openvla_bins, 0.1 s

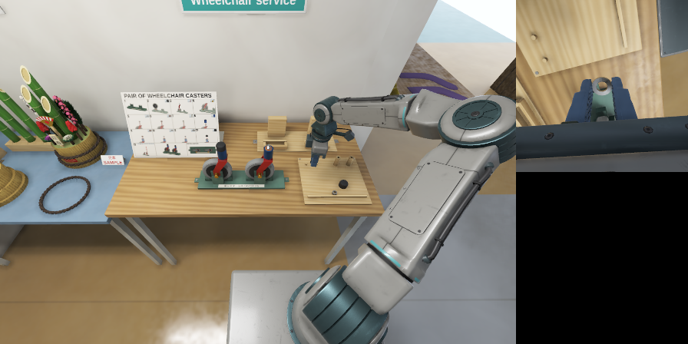R 211 -43 842, 0 63 78, -17 77 -62, 22. Base. Head 0 51. Camera 798, 0 -63 -78

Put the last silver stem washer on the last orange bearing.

108 118 123 128 128 128 0 128 128 128 128 128
